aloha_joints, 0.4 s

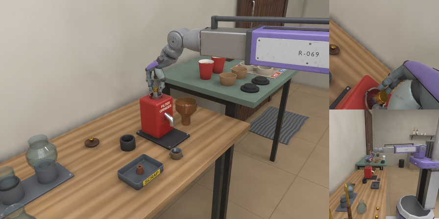R joints 9 87 130 -2 -51 3, 761 -101 209, -2 -1 -100, 98 -20 -2, 27, tips 16 26 122, 23 68 123, 6 68 123, -8 31 75, -18 32 66. Torso joints 705. Base. Camera 241 734 620, 45 -77 -46, -87 -49 -3
[0.153, 1.517, 0.130, -0.043, -0.887, 0.057, 0.29, 0.016, 0.026, 0.122, 0.023, 0.068, 0.123, 0.006, 0.068, 0.123, -0.008, 0.031, 0.075, -0.018, 0.032, 0.066, 0.705, 0.000, 0.000, 0.000]

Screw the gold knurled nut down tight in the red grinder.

[0.285, 1.521, 0.188, 0.579, -1.214, -1.153, 0.29, 0.015, 0.026, 0.122, 0.024, 0.068, 0.123, 0.006, 0.069, 0.123, -0.008, 0.031, 0.077, -0.018, 0.032, 0.071, 0.705, 0.000, 0.000, 0.000]
